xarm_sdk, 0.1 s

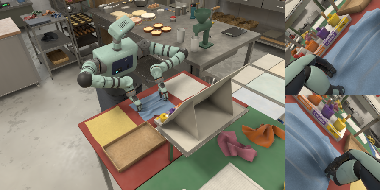R 478 -112 854, -1 1 -100, 100 -7 -1, 0, tips 14 40 102, 20 44 105, 6 44 105. L 489 96 854, 0 0 -100, -100 7 0, 32, tips 13 -17 105, 18 -62 105, 3 -61 105. Base. Camera 1391 -661 1828, -66 43 -62, 59 80 -7
right.set_servo_cartesian([477.8, -112.2, 854.3, -179.4, -0.3, 86.0])
right.set_gripper_position(0)
right.move_thumb(14.4, 39.6, 102.0)
right.move_index(20.0, 44.4, 105.4)
right.move_middle(6.3, 43.7, 105.0)
left.set_servo_cartesian([488.9, 96.0, 854.2, 180.0, 0.1, -94.1])
left.set_gripper_position(337)
left.move_thumb(12.7, -16.9, 104.7)
left.move_index(17.7, -61.6, 105.0)
left.move_middle(3.4, -61.3, 105.1)
base.move(0.0, 0.0, 0.0)

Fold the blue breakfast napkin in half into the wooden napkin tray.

right.set_servo_cartesian([477.9, -112.3, 853.4, -179.4, -0.3, 86.0])
right.move_thumb(17.4, 63.4, 87.8)
right.move_index(15.8, 23.9, 94.0)
right.move_middle(4.2, 34.1, 99.9)
left.set_servo_cartesian([488.9, 95.7, 849.0, 180.0, 0.0, -94.1])
left.set_gripper_position(338)
left.move_thumb(12.3, -16.5, 104.5)
left.move_index(17.6, -61.7, 105.0)
